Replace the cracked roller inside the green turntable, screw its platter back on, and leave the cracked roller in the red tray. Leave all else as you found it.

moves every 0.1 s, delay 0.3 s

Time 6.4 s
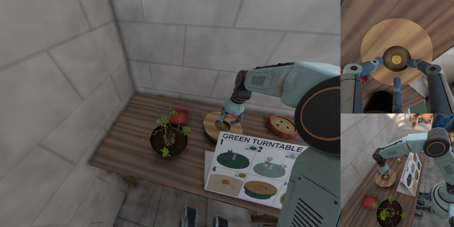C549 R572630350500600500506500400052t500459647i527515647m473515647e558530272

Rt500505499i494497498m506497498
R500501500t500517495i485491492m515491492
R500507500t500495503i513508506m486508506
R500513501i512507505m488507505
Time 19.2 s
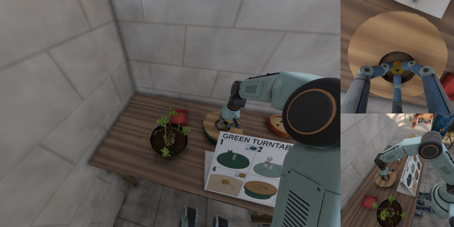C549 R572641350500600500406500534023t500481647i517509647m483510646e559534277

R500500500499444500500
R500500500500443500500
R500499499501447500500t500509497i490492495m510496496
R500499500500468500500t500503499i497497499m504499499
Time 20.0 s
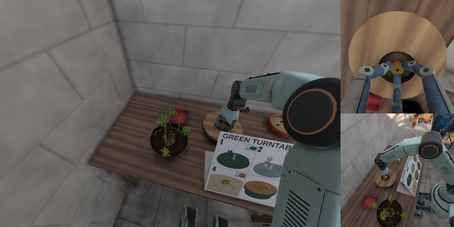C549 R572641350500600500464500407024t500480647i518510647m482510647e559534277

Rt500495500i504502500m497502500
hold
R500500500500504500500
R500500500500523500500t500501500
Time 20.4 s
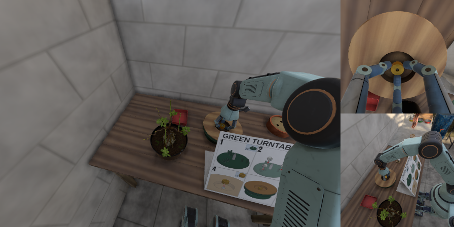C549 R572641350500600500465500406033t500475647i521512647m478513647e559534277

R500500500500544500500
R500500500500554500500
R500500500500555500500
R500500500500556500500
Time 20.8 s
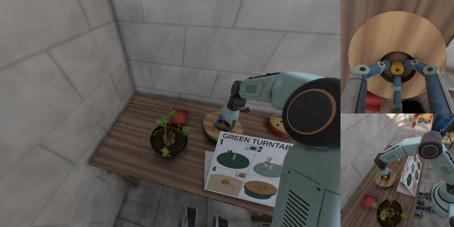C549 R572641350500600500452500412038t500473647i524513647m477514647e559534277

R500500500500556500500
R500500500500556500500
R500500500500556500500
R500500500501555501500
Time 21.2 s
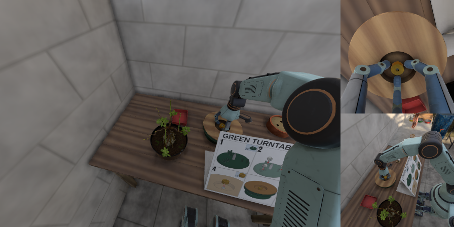C549 R572641350500600500403500476038t500473647i524513647m477514647e559534277

R500500500501556501500
R500500500500556500500
R500500500500556500500
R500500500500555500500
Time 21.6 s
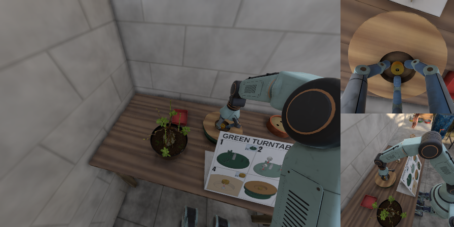C549 R572641350500600500423500564038t500473647i524513647m477514647e559533276

R500500500500556501500
R500500500500556501500
R500500500500555500500
R500500500500555500500
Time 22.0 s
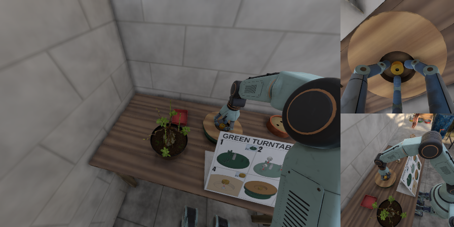C549 R572641350500600500486500599038t500473647i524513647m477514647e559534277

R500500500501556500500
R500500500501556500500
R500500500500555500500
R500500500500556500500
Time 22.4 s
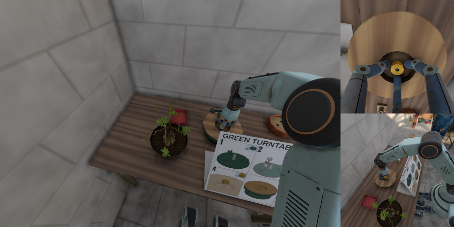C549 R572641350500600500564500577038t500473647i524513647m477514647e559534277

R500500500500556500500
R500500500501556500500
R500500500501555500500t500506500i495497500m504497500
R500500500500556500500
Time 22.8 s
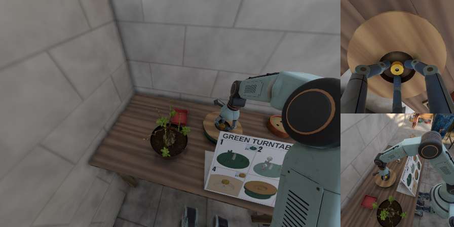C549 R572641350500600500600500503038t500473647i524513647m477514647e559534277

R500500500500556501500t500506500i495497500m504498500
R500500500500556500500t500506500i495497500m504498500
R500500500500552500500t500504500i495497500m504498500
R500500500500532500500t500501499i497499499m504497500
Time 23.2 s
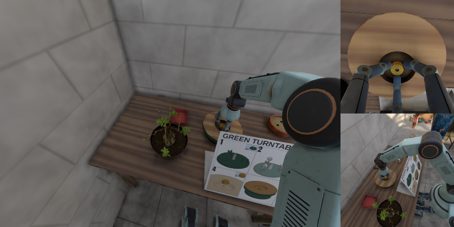C549 R572641350500600500570500428030t500478647i521512647m479512647e559534277

R500500499500512500500t500505498i495499498m502498499
Rt500509496i490497495m507495496
Rt500511495i487495494m510494494
Rt500512495i486495493m511493494
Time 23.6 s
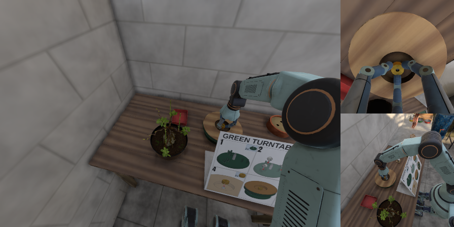C549 R572641350500600500507500400025t500480648i519509648m482511647e559534277

Rt500512495i485494493m512492494
R500499499500496500500t500513494i484494492m514492493
R500499499500476500500t500513495
R499499499500455500500m514492493
R499499499500446500500i485493493
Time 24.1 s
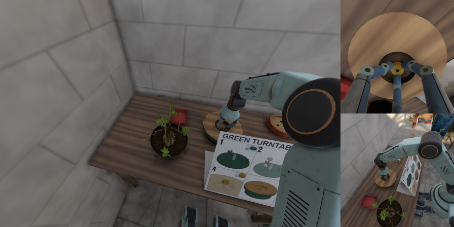C549 R572641350500600500505500400023t500481647i517508647m483510646e559534277

R500499499500444500500
R500499499500443500500
R500499499500443499500
R500499499500443499500
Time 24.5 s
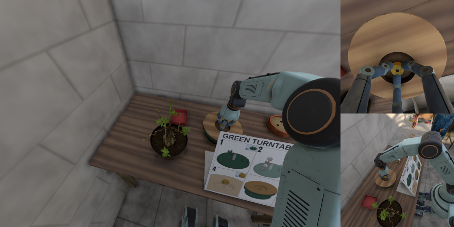C549 R572641350500600500556500417022t500481647i517509647m482510646e559534277

R501499499499443500500
R501499499499443500500
R501499499500443500500
R501499499500443499500
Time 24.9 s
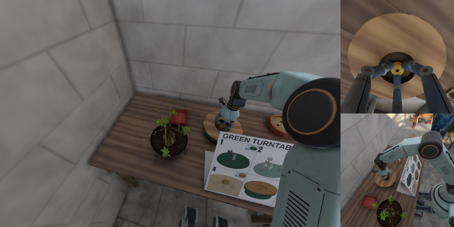C549 R572641350500600500600500496022t500482647i517509647m482510646e559534277

R501499500500444499500
R501499500500443500500
R502499500500443500500
R502499501500443499500
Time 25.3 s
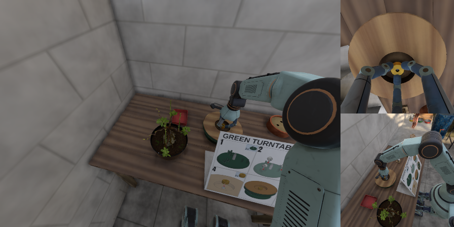C549 R572641350500600500570500572022t500482647i517509647m482510646e559533277

R501499501500443499500
R501499501500443500500
R501499501500443500500
R501499501500442499500
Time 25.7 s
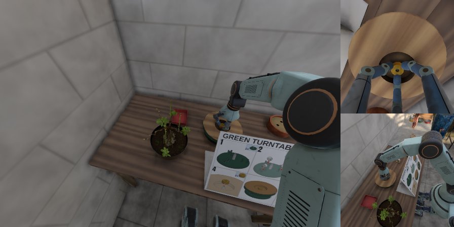C549 R572641350500600500504500600022t500482647i517509647m482510646e559533277

R500499501500443499500
R500499502500444500500
R500499502500444500500
R500499501500444500500
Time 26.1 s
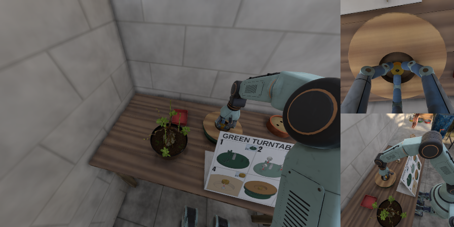C549 R572641350500600500421500561022t500482647i517509647m482510646e559533277

R499499501500444500500
R499499501500443500500
R499499501500443500500i484494492m515492492
R499499500500443500500
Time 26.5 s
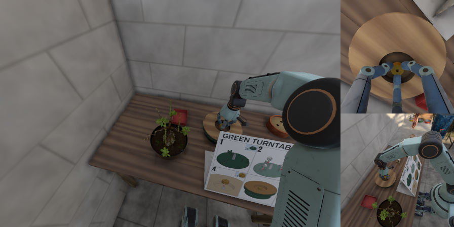C549 R572641350500600500402500483022t500482647i517509647m482510646e559534277

R499499500500447500500t500509496i488495495m512494495
R499499500500467500500t500503499i496498499m504498499
Rt500499500i501500500m499501500
Rt500497500i503501500m497502500
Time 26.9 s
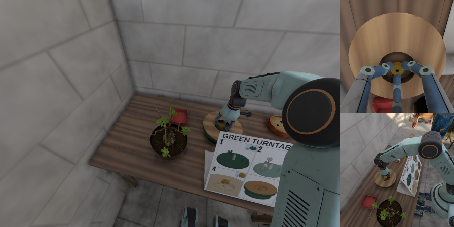C549 R572641350500600500439500421022t500482647i517509647m482510646e559534277

Rt500495499i504502499m496503499
Rt500492499i506504499m494504500
Rm497502500
Rt500497500i503502500
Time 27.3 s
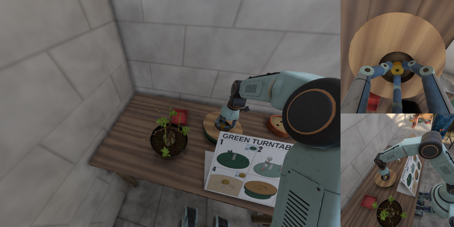C549 R572640350500600500464500407026t500479648i519510647m480511647e559534277

R500500500500503500500
R500500500501523500500t500501500
R500500500501544500500
R500501500500554500500
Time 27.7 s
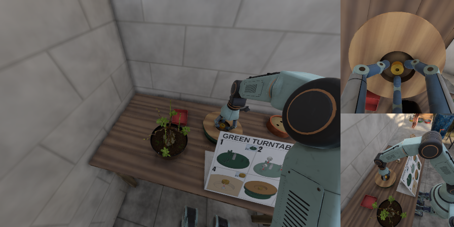C549 R572640350500600500464500407039t500472647i524513646m476514647e559534277

R500501500500556500500
R500500500500556500500
R500500500500555501500
R500500500500556501500
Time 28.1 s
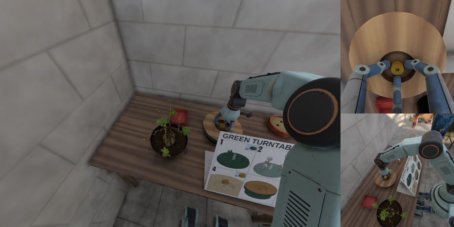C549 R572640350500600500415500447038t500473647i524513647m476514647e559533277

R500500500500556500500t500505500i496498500m504497500
R500500500500555500500
R500501500500555500500t500505500i496498500m504498500
R500501500500556500500t500505500i496498500m505498500
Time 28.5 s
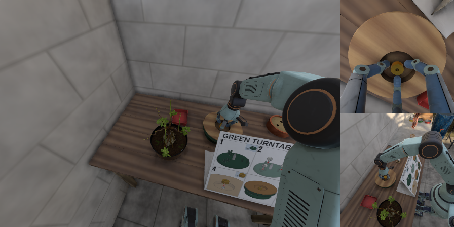C549 R572640350500600500402500518038t500473647i524513647m476514647e559534277

R500500500500552500500t500505500i496498500m505498500
R500500500501532500500t500501500i496498500m504497500
R500500500501512500500t500502499i498500499m501499499
Rt500506497i492497496m506495496
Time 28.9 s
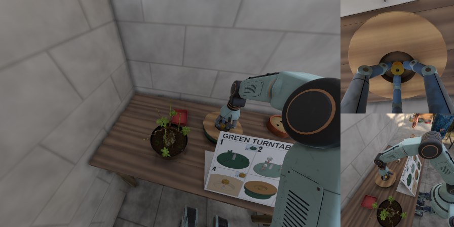C549 R572641350500600500447500585028t500478647i520511647m481511647e559534277

Rt500511496i487495494m511493494
Rt500512495i485493493m514491493
Ri485494493
R500499501500496500500t500507497i490497496m509493496
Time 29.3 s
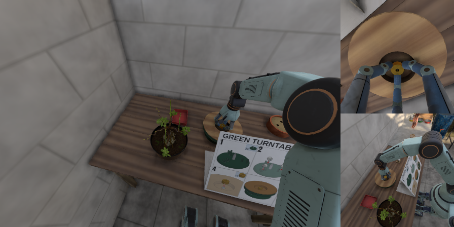C549 R572641350500600500474500597024t500480647i519509646m483511646e559533276

R500499501500477500500
R500499501500456500500t500508496i489496495m510493495
R500499501500446500500t500510496i488495495m512493494
R500499501500444500500t500511495i487494494m514493493
R500499501500444499500m515493493
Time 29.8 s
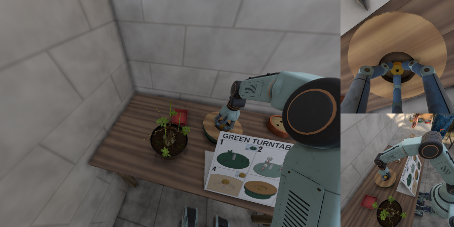C549 R572641350500600500460500592023t500481647i518510646m482510647e559533277

R500499501500443499500
R500499501500443500500
R500499501500444500500i487494494
R500499500500443499500
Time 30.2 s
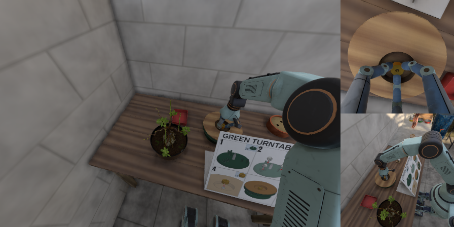C549 R572641350500600500403500524023t500481646i517510646m483510646e559533277

R499499500500443499500
R499500500499444500500
R500500500499449500500
R500497500500468500500
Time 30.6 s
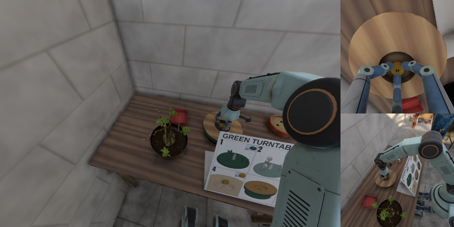C549 R572641350500600500412500452023t500481646i517510646m483510647e559533276

R500494500
R500496500500498500500t500509497i489495495m512493494
Rt500507497i491496496m510494495
R500500500
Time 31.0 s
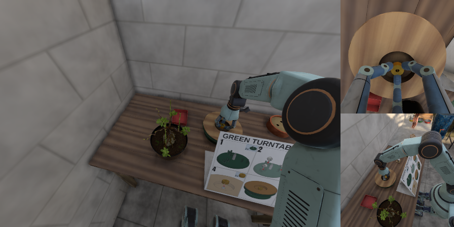C549 R572640350500600500464500407023t500481646i517510646m483510647e559533276

Rm511494495
R500498499
R500493500
R501486500500501500500
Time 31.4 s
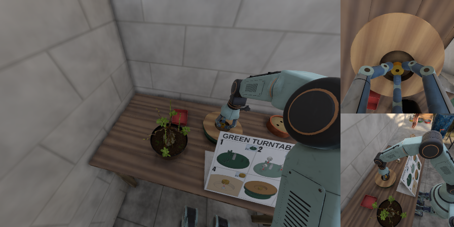C549 R572639350500600500465500406023t500481646i517510646m482510647e559533276

R503478499500505500500
R508474497500511500500t500508497i489496495m512493494
R518481492500526500500t500509496i488495494m514493493
R527492488500540500500t500510496i487494494m515492492
